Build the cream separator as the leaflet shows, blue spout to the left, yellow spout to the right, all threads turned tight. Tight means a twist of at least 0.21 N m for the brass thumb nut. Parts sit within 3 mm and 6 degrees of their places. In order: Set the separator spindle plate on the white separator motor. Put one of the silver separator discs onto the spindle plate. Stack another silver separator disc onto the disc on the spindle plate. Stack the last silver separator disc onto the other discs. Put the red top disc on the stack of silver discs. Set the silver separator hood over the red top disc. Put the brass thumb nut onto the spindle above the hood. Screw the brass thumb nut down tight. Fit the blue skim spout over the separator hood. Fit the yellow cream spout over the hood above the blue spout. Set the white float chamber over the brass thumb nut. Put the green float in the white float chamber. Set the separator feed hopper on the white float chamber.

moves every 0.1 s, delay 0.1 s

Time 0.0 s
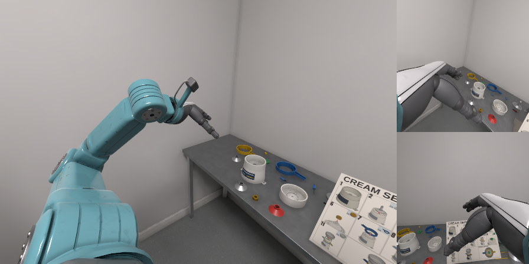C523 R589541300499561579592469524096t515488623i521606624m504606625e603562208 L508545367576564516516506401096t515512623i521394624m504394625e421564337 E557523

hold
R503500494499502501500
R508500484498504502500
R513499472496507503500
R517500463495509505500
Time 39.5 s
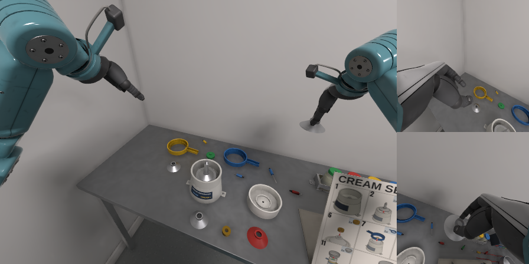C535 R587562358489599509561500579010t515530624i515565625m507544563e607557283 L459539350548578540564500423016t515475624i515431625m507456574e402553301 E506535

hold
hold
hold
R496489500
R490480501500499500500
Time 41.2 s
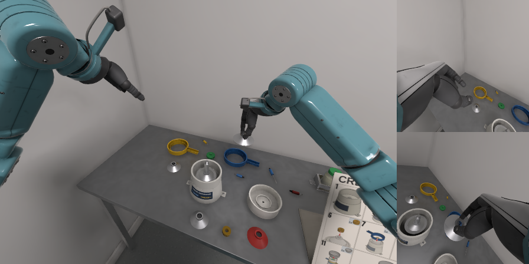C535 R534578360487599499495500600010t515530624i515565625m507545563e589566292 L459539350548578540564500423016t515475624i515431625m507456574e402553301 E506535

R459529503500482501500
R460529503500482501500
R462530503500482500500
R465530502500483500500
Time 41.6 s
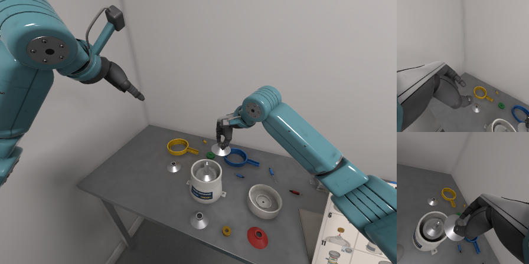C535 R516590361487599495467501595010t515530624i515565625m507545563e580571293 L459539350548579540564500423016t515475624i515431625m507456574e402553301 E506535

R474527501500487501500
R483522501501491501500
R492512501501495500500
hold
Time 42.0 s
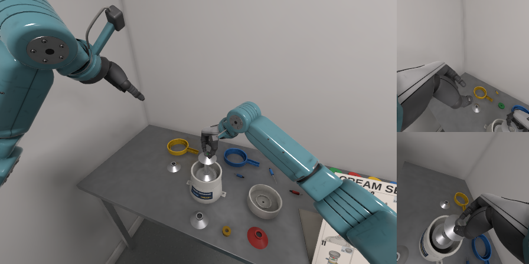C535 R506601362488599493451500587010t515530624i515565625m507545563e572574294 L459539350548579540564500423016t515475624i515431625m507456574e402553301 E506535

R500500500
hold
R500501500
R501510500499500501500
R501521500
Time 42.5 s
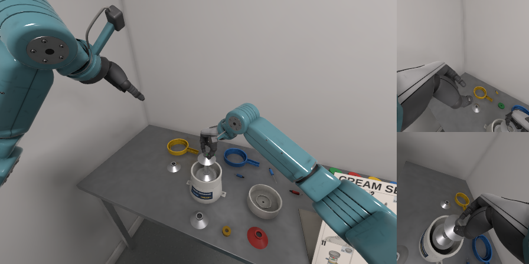C535 R506602362488599493451500587010t515530624i515565625m507545563e572575293 L459539350548578540564500423016t515475624i515431625m507456574e402553301 E506535

R501528500
R500530500
R500530500
R500529500
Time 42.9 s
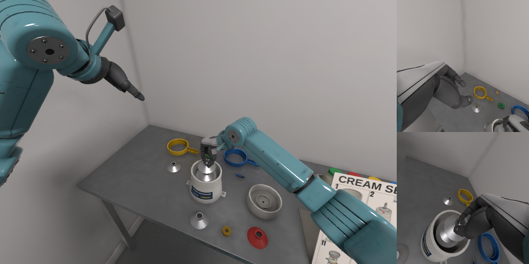C535 R506614362487599492451501587010t515530624i515565625m507545563e571579291 L459539350548579539564500423016t515475624i515431625m507456574e402553301 E506535

R499523500
R499516500
R500510500
R500508499
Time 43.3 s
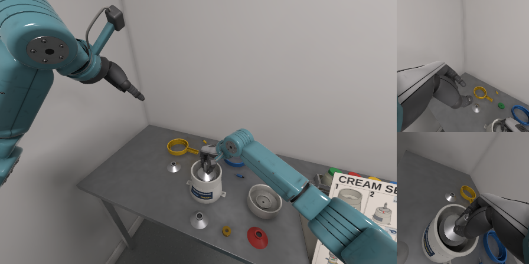C535 R506622362487599492451500587010t515530624i515565625m507545563e570583289 L459539350548579540564500423016t515475624i515431625m507456574e402553301 E506535

hold
R500501500
hold
hold
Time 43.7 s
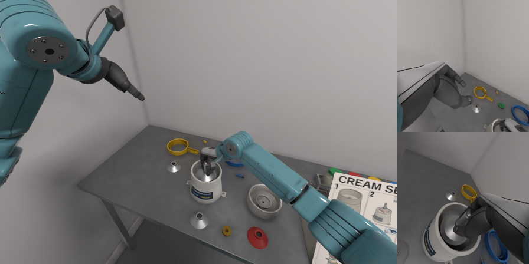C535 R506624362487599492451500587010t516530624i515565625m507545563e570584289 L459539350548578540564500423016t515475624i515431625m507456574e402553301 E506535

hold
Rt500505499i501495499
Rt499500500i500499500
Rt500499500i500501500
Rt500499500i500502500
Rt500498500i500502500
Rt500497500i500503500
Rt500494500i500505500m500500503
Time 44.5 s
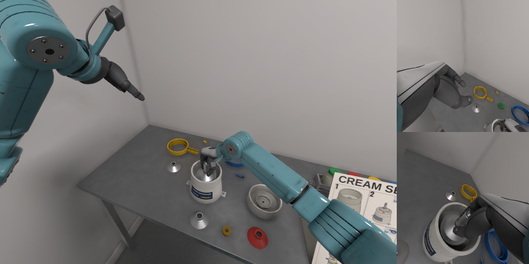C535 R506624362487599492451501587013t515528624i515567625m507545563e570584289 L459539350548579540564500423016t515475624i515431625m507456574e402553301 E506535

Rm500499505
Rt500496500m500499510
Rm499500510
Rm499501508
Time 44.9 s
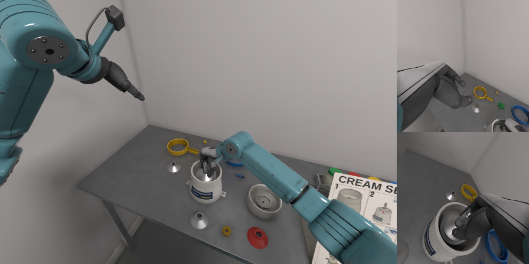C535 R506624362487599492451501587020t515522624i515572625m507543568e570584289 L459539350548578540564500423016t515475624i515431625m507456574e402553301 E506535

Rm499501507
Rm500501505
hold
Rm500500502
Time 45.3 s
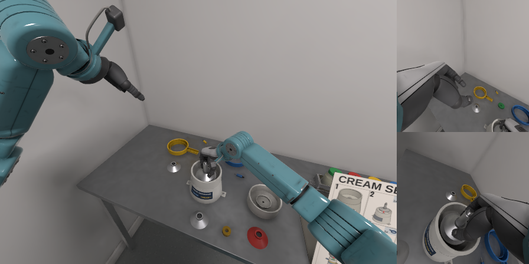C535 R506624362487599492451501587022t515521624i515573625m506544578e570584289 L459539350548578540564500423016t515475624i515431625m507456574e402553301 E506535

Rm500501501
Rm500501500
Rm500501499
Rm500500498
R500498500m500499498 L501501499t501503500i500497500
R501488501m500500499 L506508495500501500500t501506500i500493500e496500498
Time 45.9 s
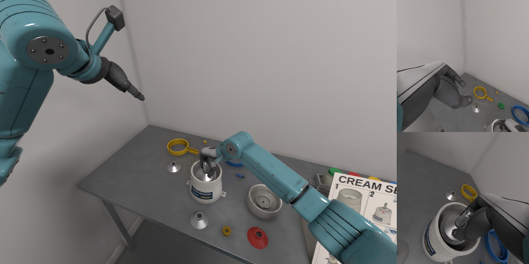C535 R506624362487599492451501587022t515521624i515573625m506545578e570584289 L459539350548579540564500423016t515475624i515431625m507456574e402553301 E506535

R505477503500501500500m500500498e507489506 L512518490500502501500e493500496
R512471506499504501500m500499498 L516528485499503501500t500504500e488499493
R518471508499508503500m500499498 L520536483499505501500e486497491
R522477509498512505500 L520542483499505501500e486499491
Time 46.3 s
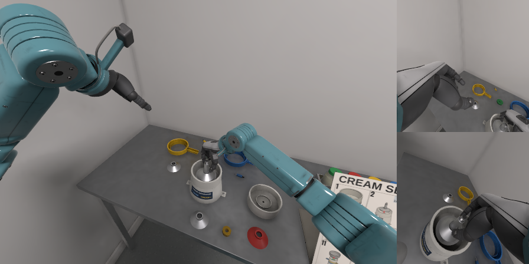C535 R509615363486599492453500588022t515521624i515572625m506544576e573580290 L464546346548579538562501421025t515481624i515425625m507456574e399552299 E506535

R523483509498515506500 L518545484499505501500e493509494
R524487508498517506500 L517546486498505501500e498519496
R524488505498517506500 L516546487498505501500e501523496
R524487500498516506500 L515546487499505501500e501524495
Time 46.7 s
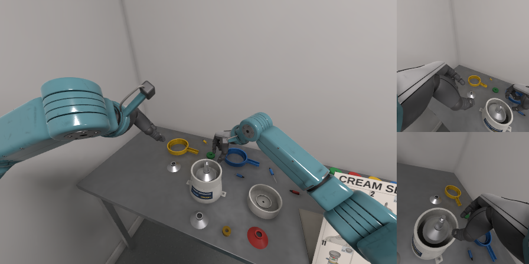C535 R518607367477597493473500596022t515521624i515572625m506544575e578579290 L472565339549580533556500417026t515482624i515425625m507456574e396556296 E506535

R523487495499516506500 L514547487499505501500e501525494
R517488487500517506500 L514547488499505501500e502525493
R511490479500517506500 L513547489499505501500e502524492
R505493473500516506500 L512548489499505501500
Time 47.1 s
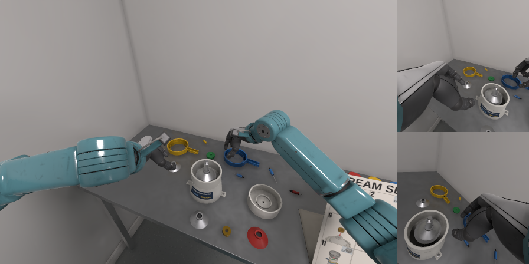C535 R527601365467594499497500600022t515521624i515572625m506544575e585581286 L478585334550582528549500413026t515482624i515425625m507456574e397567294 E506535

R502496471500516506500 L512548490500505501500
R501498472501517506500 L512548490500505501500
R501500471501517506500 L512548491499504501500
R503503471501517506500 L512548492499504501500
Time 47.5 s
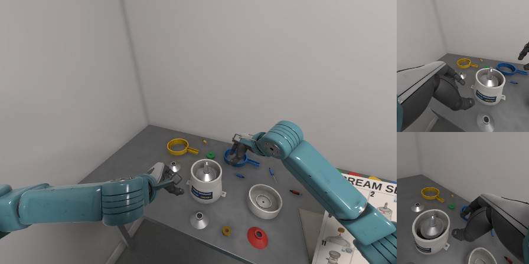C535 R528599353459591509522500598022t515521624i515572625m506544575e590589279 L484606329551583524542500409026t515482624i515425625m507456574e398578289 E506535

R506505472502517506500 L512548492500505501500
R510508474502516505500 L512546493500505502500e508518492
R513510476502516505500 L512542495499504501500e510515495
R516512480503517505500 L511533498499503501500e510512496
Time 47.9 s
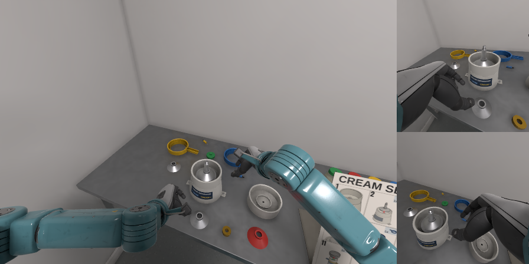C535 R531601342456587523546500589022t515521624i515572625m506544575e592597270 L489627326551584520536500407026t515482624i515425625m507456574e401587285 E506535

R518514483503517505500 L509524499e509509497
R519515485503517504500 L505512500e505505499
R520515486504516504500 L502504500e501502500
R519514489503513503500
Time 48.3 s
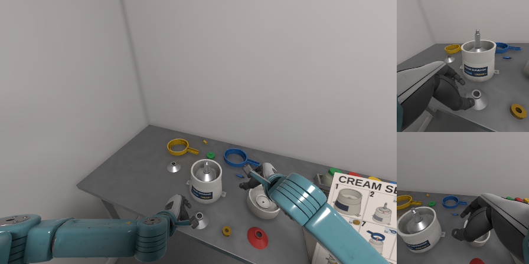C535 R539606335457582538567501574022t515521624i515572625m506544575e594603259 L493638325550585518534500406026t515482624i515425625m507456574e405591284 E506535

R517512492502510502500e508504483
R510507496
hold
R500500500
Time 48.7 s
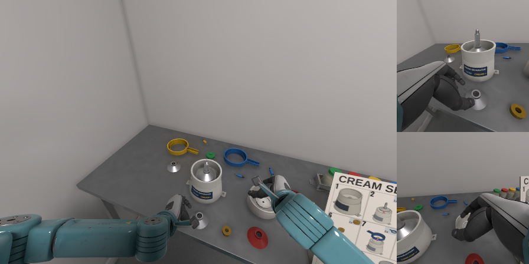C535 R546611331460579547577501564022t515521624i515572625m506544575e597605252 L493638325550585518534500406026t515482624i515425625m507456574e405591284 E506535

hold
L500501500
L504506502
L508513504501501500500
L511517504
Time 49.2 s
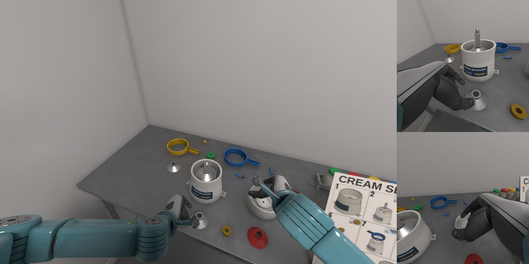C535 R546611331460579547577501564022t515521624i515572625m506544575e597605251 L494639326550585518534500406026t515482624i515425625m507456574e406592284 E506535

L511518504
L509515503
L507511502
R500500500501501500500 L505507501
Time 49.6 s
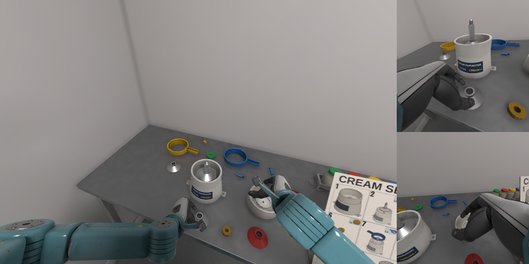C535 R546611331460579547577501564022t515521624i515572625m506544575e597605251 L498646327550584518533500406026t515482624i515425625m507456574e411595283 E506535

L503505501
R499500500500500500500 L501503501e502498502
hold
R500500500
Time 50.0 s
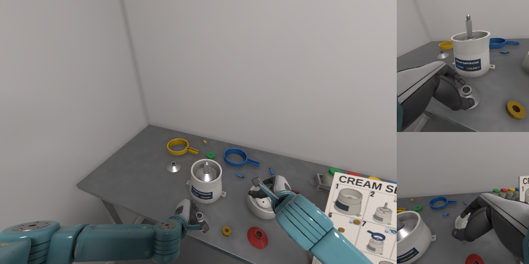C535 R546611331461579548578500563022t515521624i515572625m506544575e597605251 L500648328550584518533501406026t515482624i515425625m507456574e413596284 E506535

Lt500496500i500503500
L500500500t500494500i500505500
Lt500494500i500505500
Lt500495500i500505500
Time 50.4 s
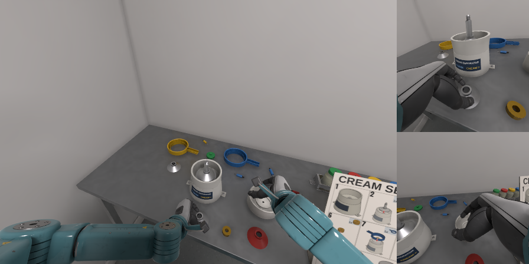C535 R546611332461579547577501563022t515521624i515572625m506544575e597605251 L500648328550584518533501406020t515478624i515428625m507456574e413596284 E506535

Lt500496500i500505500
Lt500496500i500505500
Lt500496500i500505500
Lt499500500i500501500
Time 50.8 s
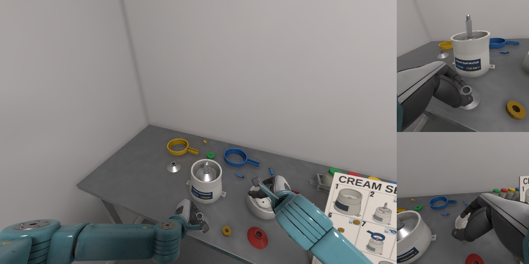C535 R546611331461579547577500563022t515521624i515572625m506544575e597605251 L500648328550584518533501406013t515473625i515433626m507456574e413596284 E506535

Lt500496499i500504499m500500499
Lt500492498i501508498m500500497
Lt501489497i501510497
Lm500500497
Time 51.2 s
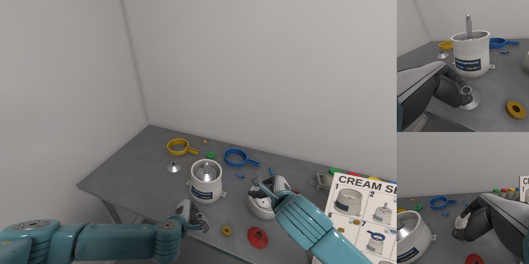C535 R546611332461579547577500563022t515521624i515572625m506544575e597605251 L500648328551584518533501406012t515472624i515434625m507456572e413596284 E506535

Lt501489497i502511497m500500497
Lm500500497
Lt501489497m500500497
L500498500t501488497i501512497m500500497
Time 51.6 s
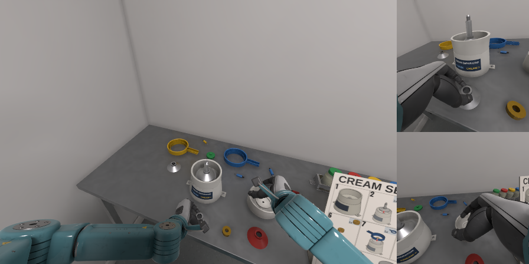C535 R546611332461579547577500563022t515521624i515572625m506544575e597605251 L500648328550584518533501406011t516472624i516435625m507456569e413596284 E506535

L500487500m500500497
L500473502m500500497
L500460505500499500500e497487512
L501451507500498500500m500499498e500483517
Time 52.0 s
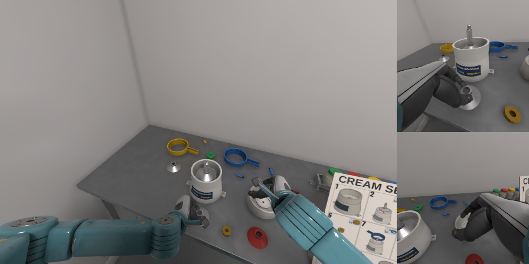C535 R546611332461579547577500563022t515521624i515572625m506544575e597605251 L499640328550584518533501406011t516472624i515435625m507456565e412594285 E506535

L502447510500497500500e504482518
L503447512500495500500e509482519
L506448516500495500500e514482520
L509451522500495500500e518481521
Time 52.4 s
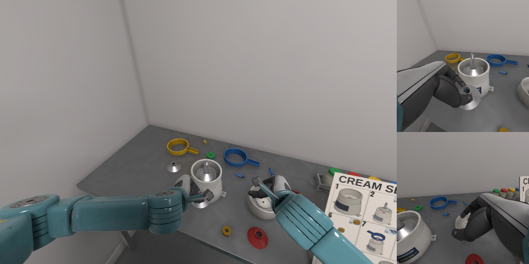C535 R546611331461579548577500563022t515521624i515572625m506544575e597605251 L500618333550584521539501408011t516472624i515435625m507455564e413587292 E506535

L512458530500495500500e522480520
L514466537500495500500e524481519
L512478543500496500500e522484515
L508489545501496500500e518488510
